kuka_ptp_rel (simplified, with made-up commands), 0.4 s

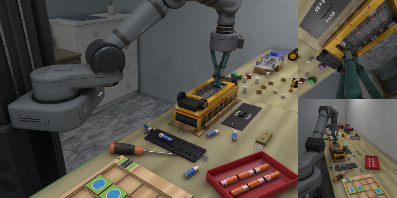R joints -21 -12 44 65 -25 85 39, 583 308 104, 0 0 -100, -50 -87 0, 2. Torso joints 658. Base. Camera 467 -644 461, -16 89 -42, 98 17 0

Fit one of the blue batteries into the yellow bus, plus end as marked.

PTP_REL {A1 0.63, A2 0.91, A3 -2.82, A4 1.20, A5 -0.76, A6 1.90, A7 3.12}
GRIP(0.1)
